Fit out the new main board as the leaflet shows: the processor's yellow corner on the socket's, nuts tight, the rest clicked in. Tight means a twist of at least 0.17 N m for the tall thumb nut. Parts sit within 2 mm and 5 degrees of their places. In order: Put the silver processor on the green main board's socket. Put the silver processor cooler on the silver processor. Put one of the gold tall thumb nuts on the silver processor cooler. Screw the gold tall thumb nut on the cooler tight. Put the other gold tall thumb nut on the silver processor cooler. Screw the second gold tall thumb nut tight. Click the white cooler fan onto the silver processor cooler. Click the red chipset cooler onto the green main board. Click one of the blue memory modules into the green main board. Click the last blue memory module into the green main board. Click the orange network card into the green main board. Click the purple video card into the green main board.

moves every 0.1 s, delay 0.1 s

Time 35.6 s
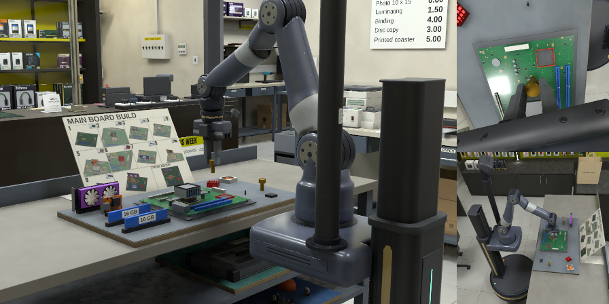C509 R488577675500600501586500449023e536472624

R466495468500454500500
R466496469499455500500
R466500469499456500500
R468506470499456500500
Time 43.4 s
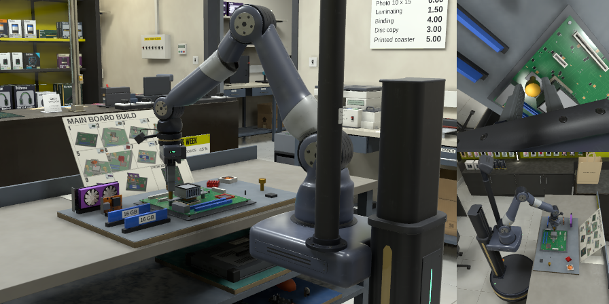C509 R460591650500600501467499594031e518478620

R501499500500449500500
R501500500500448500500
R501500500500449500500
R502499500499449500500
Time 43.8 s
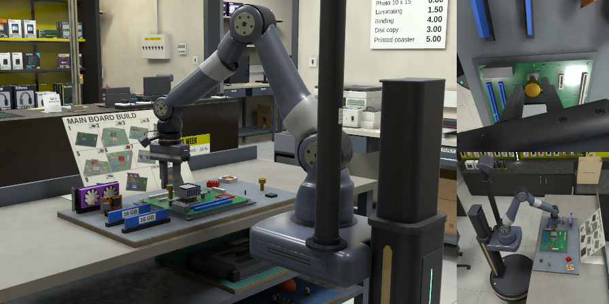C509 R460591650500600501410500544031e518478620

R501499500499448500500
R501499500500448501500
R501500499500449501500
R501499500500449500500
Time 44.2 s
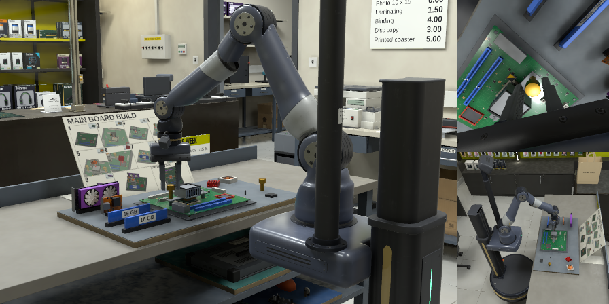C509 R460590650499600500405500468031e518478620

R501500500500448500500
R501500500500448500500
R501499500500449500500
R501499500500448500500
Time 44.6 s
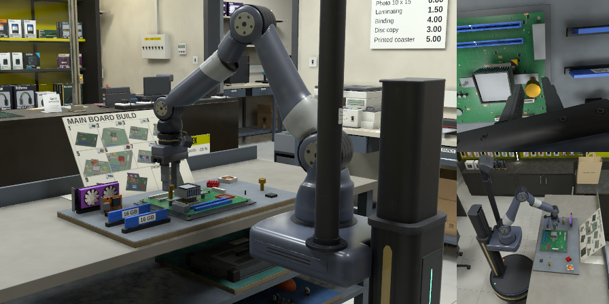C509 R460591650500600500455500411031e518478620

R501499500500448501500
R501499500500448501500
R501499500501448500500
R501500500501449500500
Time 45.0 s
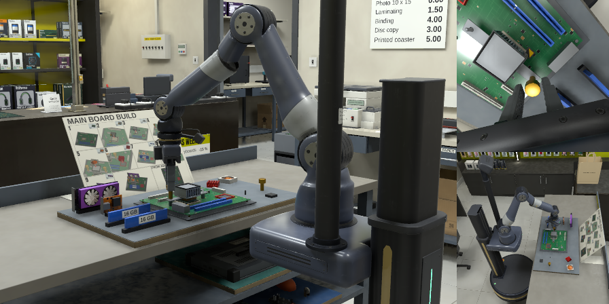C509 R460590650500600500532500405031e518478620

R501500500500448500500
R502499500500449500500
R501499500500449500500
R501499500500449500500
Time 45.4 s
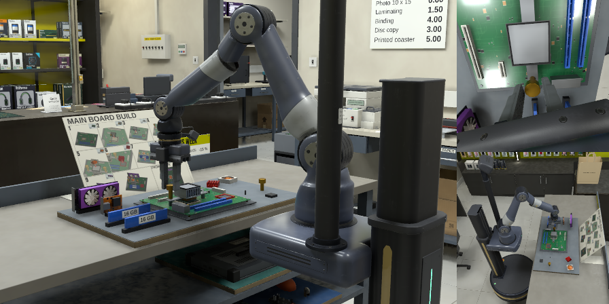C509 R461590650500600500589500455031e518478620

R501500500500448500500
R501499500500448501500
R501499500500449501500
R501499500500448500500
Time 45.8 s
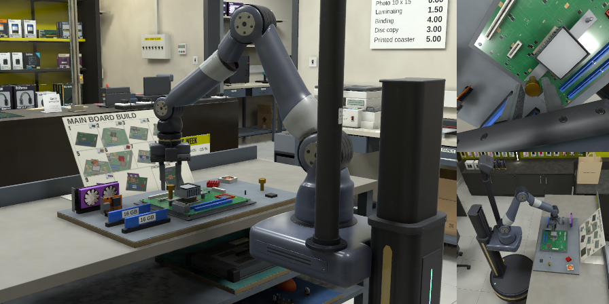C509 R460590650500600500595500531031e518478620

R501500500500452500488
R501500500500471500500
R501499500500495500500
R501499500500522500500
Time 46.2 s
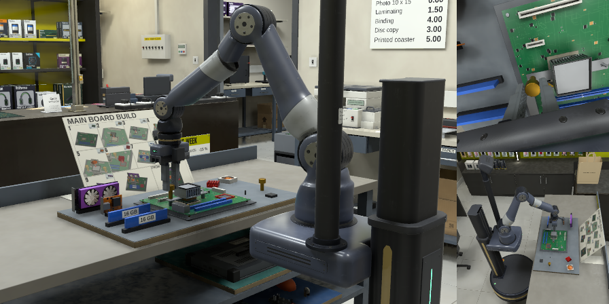C509 R461591650500600500565500576023e518478620

R501499500500542500500
R501499500500550500494
R501499500500551500500
R501499500500551500500
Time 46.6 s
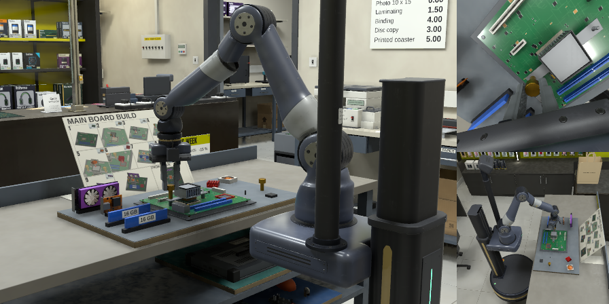C509 R460591650500600500597500524023e518478620

R501499500500551500500
R501499500500551500500
R501499500500552500500
R501499500500552500500
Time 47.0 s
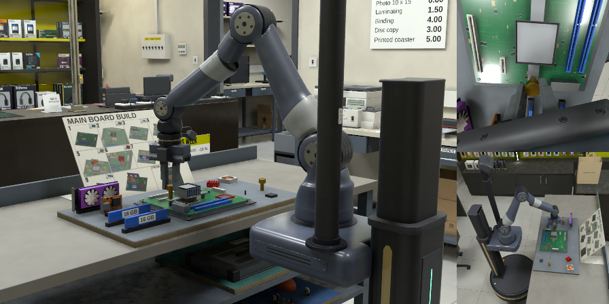C509 R460591650500600501586501450023e518478620

R502499500500552500500
R502499500500551500500
R502499500500551500500
R502499500499552500500
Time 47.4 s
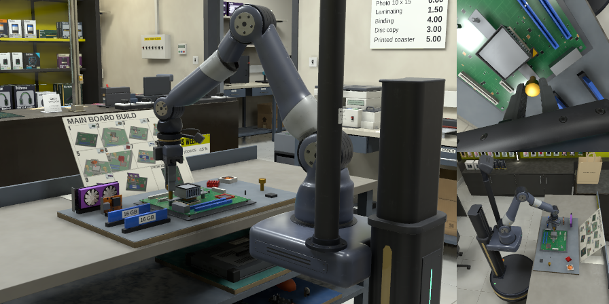C509 R460591650500600501526501403023e518478620

R502499500499551500500
R502499500500551500500
R502499500499552500500
R502499500499551500500
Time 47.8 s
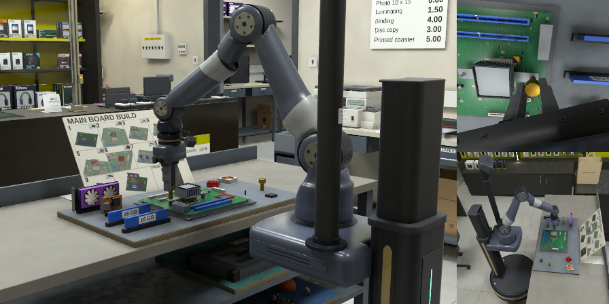C509 R460591650500600501450500413023e518478620

R502499500500551500500
R502499499500552500500
R501499499499551500500
R501499499499551500500
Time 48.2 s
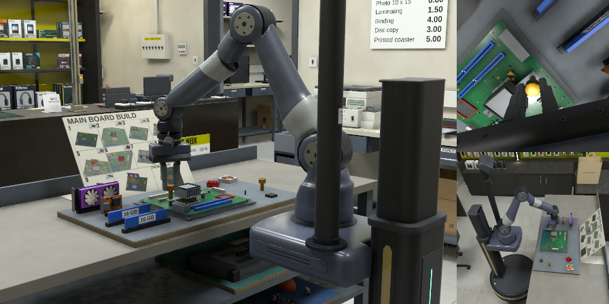C509 R460591650500600501404500473023e518478620

R501499500500552500500
R501499500500551500500
R501499500500551500500
R501499500500551500500
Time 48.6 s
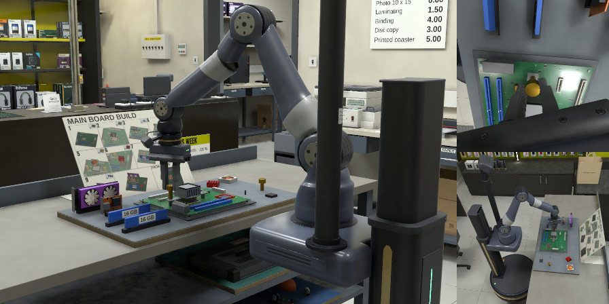C509 R460591650500600501413500548023e518478620

R501499500500551500500
R501499500500551500500
R501498500500552500500
R501498500500552500500
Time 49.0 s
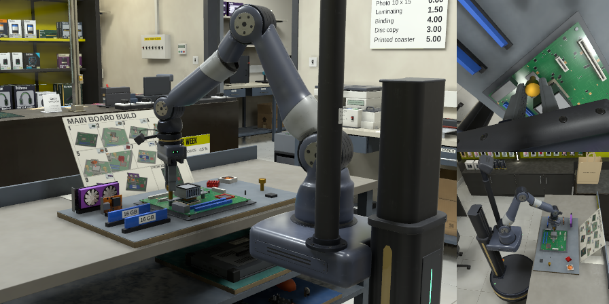C509 R461591650500600501471499596023e518478620

R501498500500548500500
R501498500500529500500
hold
hold
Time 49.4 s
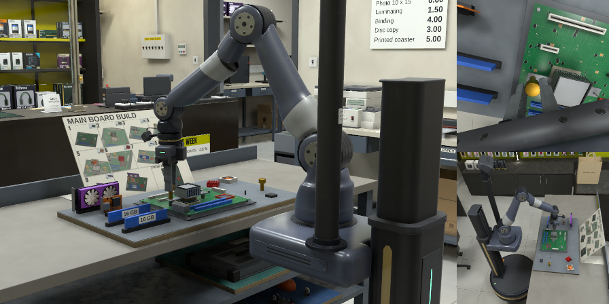C509 R461591650500600501526500596023e518478620

R501498500500500500500
hold
R501498500500497500510
R501498500500478500509
R501498500500459500500
R501500500500451500500
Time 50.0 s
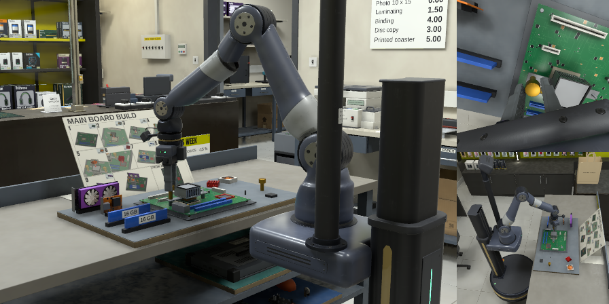C509 R460590650500600501513499599031e518478620

R501500500500448500500
R501500500500448500500
R501499500500448500500
R501499500500449500500
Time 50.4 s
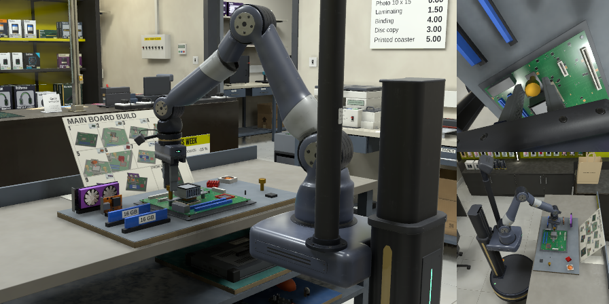C509 R460590650500600501440499580032e518478620

R501499500500448500500
R501500500500449500500
R501500500500449500500
R502500500500449500500
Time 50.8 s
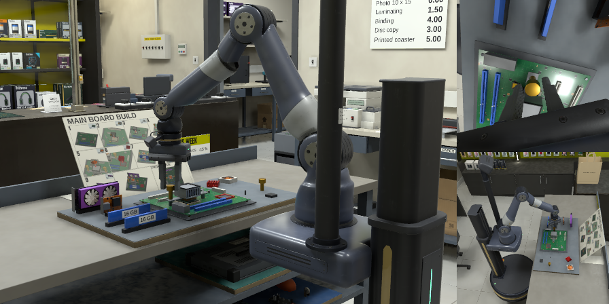C509 R460590650500600501401500515032e518478620

R502499500500448500500
R501499500500449500500
R501499500500449500500
R501499500500448500500
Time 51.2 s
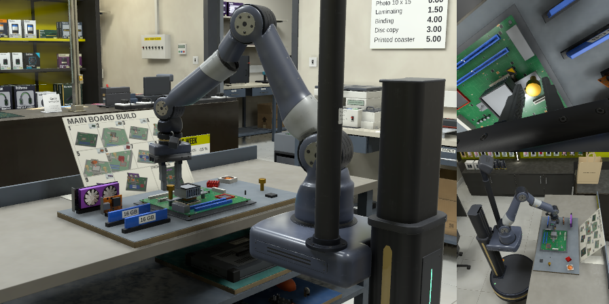C509 R461591650500600501425500434032e518478620

R501499500500448500500
R501500500500449500500
R501500500500448500500
R501499500500449500500
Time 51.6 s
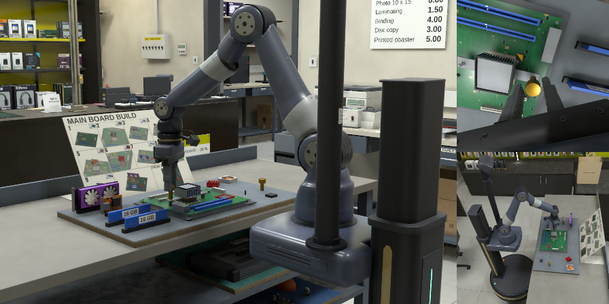C509 R461590650500600501484501401032e518478620

R501499500500449500500
R501499500500449500500
R501500500500448500500
R501500500500449500500
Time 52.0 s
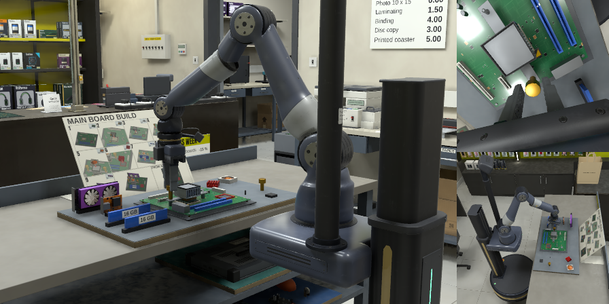C509 R461590650500600500558500418032e518478620

R501499500500448500500
R501499500500448500500
R501499500500448501500
R501499500500449501500
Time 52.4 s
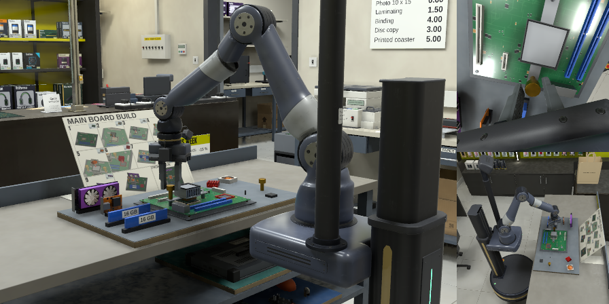C509 R461591650500600500599500483032e518478620

R501499500500449500500
R501500500500449500500
R501500500500452500487
R501499500500471500500
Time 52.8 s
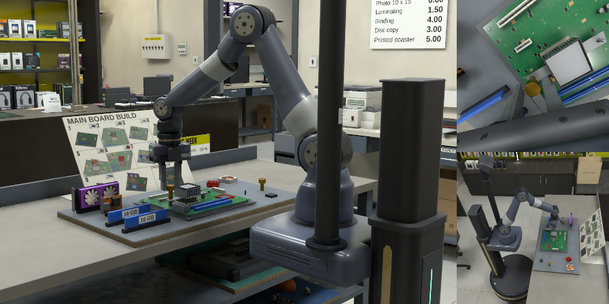C509 R460591650500600500582500557032e518478620

R501499500500495500500
R501499500500522500500
R501499500500542500500
R501499500500550500494
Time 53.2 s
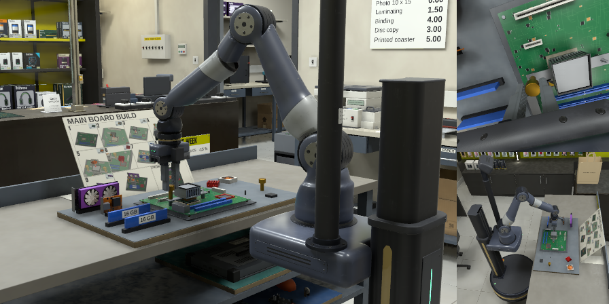C509 R460591650500600500575500566023e518478620

R501499500500550500500
R501499500500552500500
R501499500500552500500
R501499500500551500500
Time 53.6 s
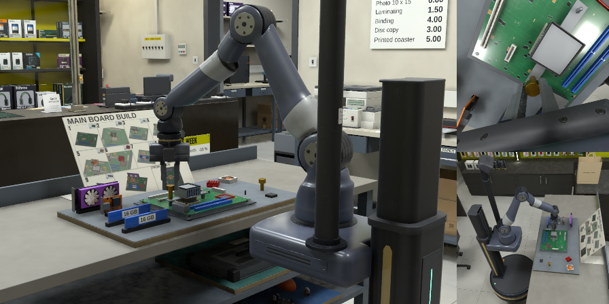C509 R460591650500600500600500495023e518478620

R501499500500551500500
R501499500500551500500
R501499500500551500500
R501499500500551500500
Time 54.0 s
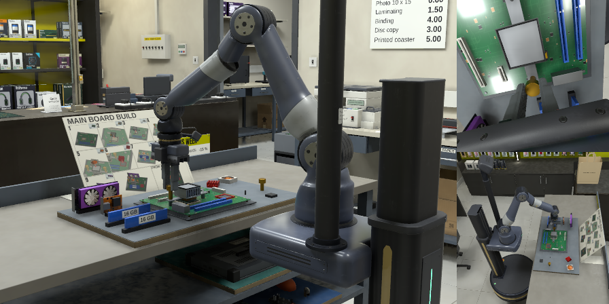C509 R460591650500600500568500426023e518478620

R501499500500551500500
R501499500500551500500
R501499500500551500500
R501499500500551500500
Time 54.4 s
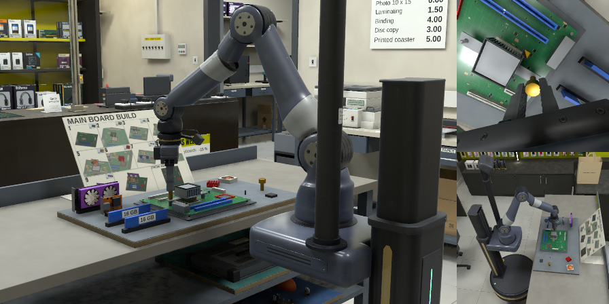C509 R460591650499600501496501400023e518478620

R501499500500551500500
R501499500499552500500
R501499500499551500500
R501499500500551500500
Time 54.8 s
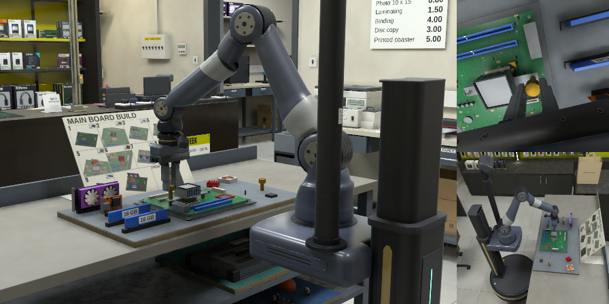C509 R460591650500600501421500439023e518478620

R501499500500551500500
R501499500500551500500
R501499500500551500500
R501499500500552500500
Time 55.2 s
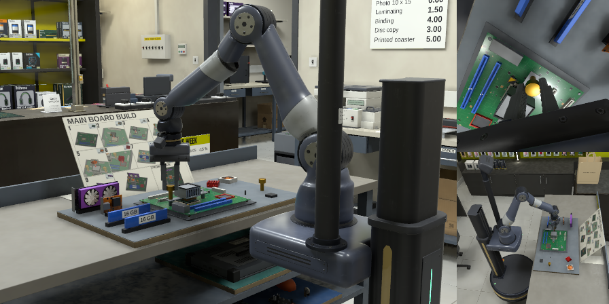C509 R460591650500600501400500502023e518478620

R501499500500551500500
R501499500500551500500
R501499500500551500500
R501499500500551500500
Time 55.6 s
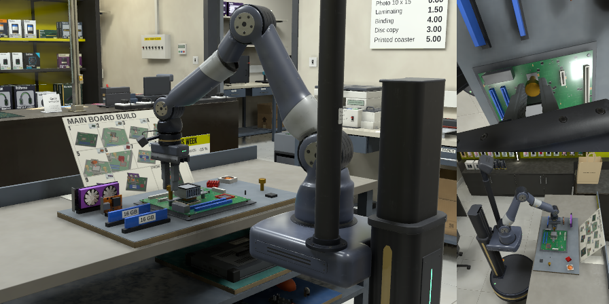C509 R460591650500600501430499572023e518478620

R501499500500552500500
R501498500500552500500
R501498500500547500500
R501498500500530500500
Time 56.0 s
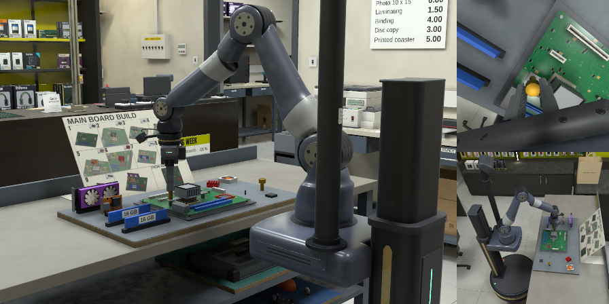C509 R460591650500600501501499600023e518478620

hold
hold
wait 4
R501497500
hold
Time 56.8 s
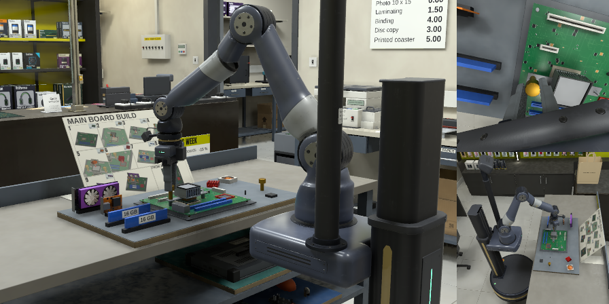C509 R460591650500600501527499596023e518478620

hold
R501497500500479500510
R501497500500457500508
R502499499500448500500
R501500499500449500500
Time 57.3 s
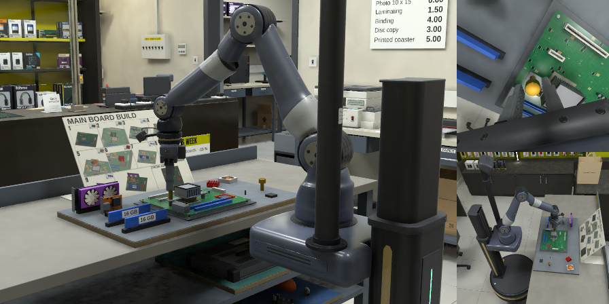C509 R460590650500600501486499599031e518478620

R501500500500449500500
R501500500500448500500
R502500500500449500500
R501499500500449500500
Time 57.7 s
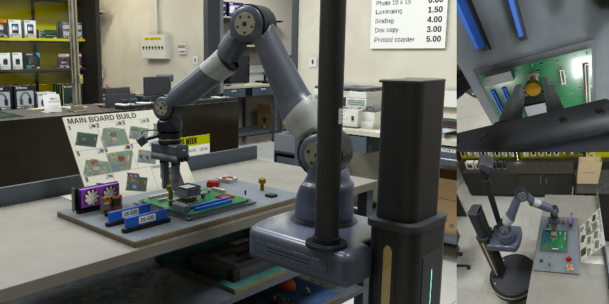C509 R460590650500600501420499560031e518478620

R501499500500448500500
R501499500499448500500
R501499500499449500500
R501500500500449500500
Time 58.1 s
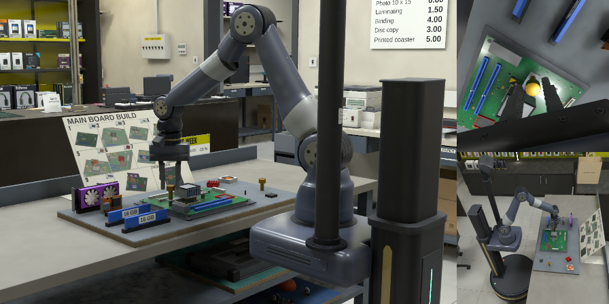C509 R460590650500600500401500486031e518478620

R501500500500449500500
R501499500500448500500
R501499500500449501500
R502499500500448501500
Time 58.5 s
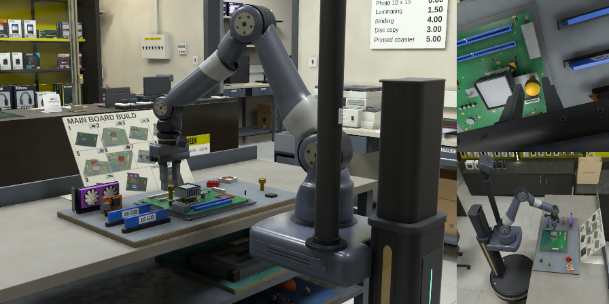C509 R460590650500600500439500421031e518478620

R501499500500448500500
R501500500500449500500
R501500500500449500500
R501499500500448500500
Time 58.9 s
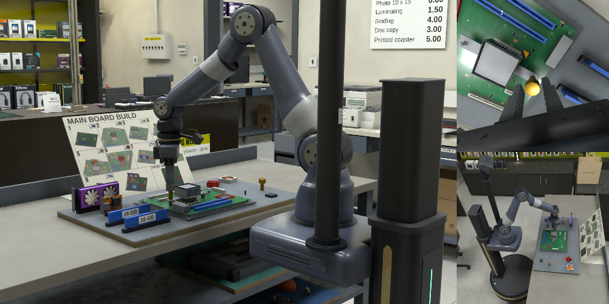C509 R460590650500600500522500403031e518478620

R501499500500448500500
R501499500500449501500
R501499500500449501500
R501499500501449500500
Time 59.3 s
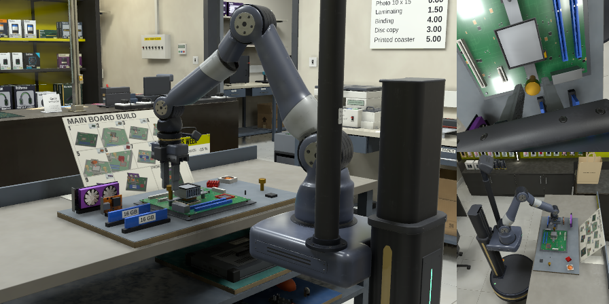C509 R460590650500600500579500439031e518478620

R501500500501449500500
R501500500500449500500
R501499500500448500500
R501499500500449501500
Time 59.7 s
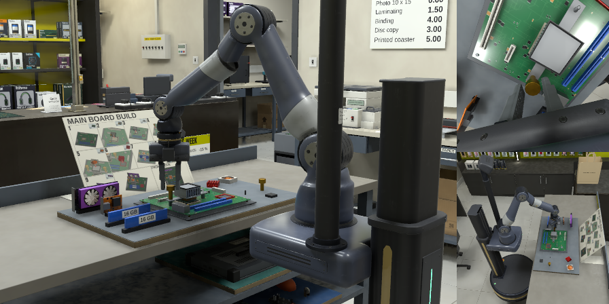C509 R460590650500600501599500512031e518478620

R501499500500449501500
R501499500500452500488
R501500500500470500500
R501500500500495500500
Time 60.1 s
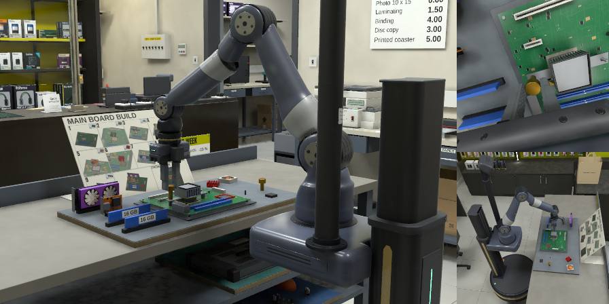C509 R461590650500600501567500574024e518478620

R501500500500522500500
R501500500500542500500
R501500500500550500494
R501500500500551500500
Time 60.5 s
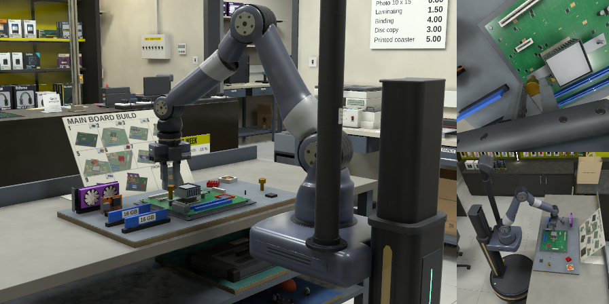C509 R460590650500600501590500543023e518478620

R501500500500551500500
R501500500500551500500
R501500500500552500500
R501500500500552500500
